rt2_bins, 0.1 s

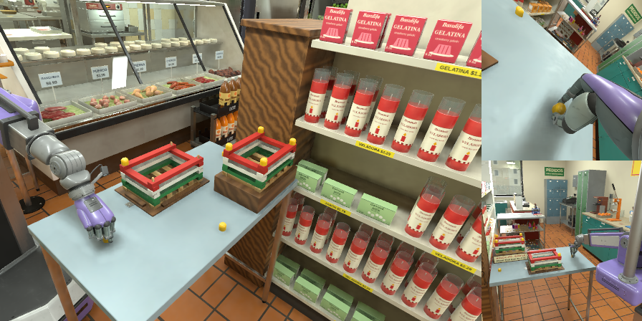R 675 -48 18, 0 0 -100, 97 -26 -1, 3, tips 15 31 122, 16 63 122, 6 34 82, -8 30 74, -17 31 65. Base. Camera 1211 -476 656, -29 81 -50, 92 39 9

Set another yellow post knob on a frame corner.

0 129 134 140 128 128 128 255 128 128 128 128 128 128 128 128 127 128 128 127 128 128 127 128 128 128
